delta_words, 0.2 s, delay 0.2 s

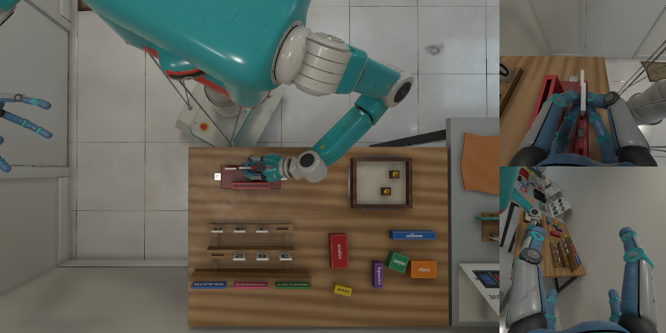R -433 595 65, 81 15 -57, -58 10 -81, 126, tips 0 -73 123, 72 0 123, 0 72 123, -72 0 123. L -12 965 7, -83 56 -1, -41 -59 70, 7, tips 0 11 122, 9 0 122, 0 -10 122, -10 0 122. Base. Camera 1048, 0 100 1, 100 0 0

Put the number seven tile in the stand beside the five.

R right 0 L right 4 down 4 near 3 tipaway 1 close 7t500491495i486501492m499513492r515501492 B500500500
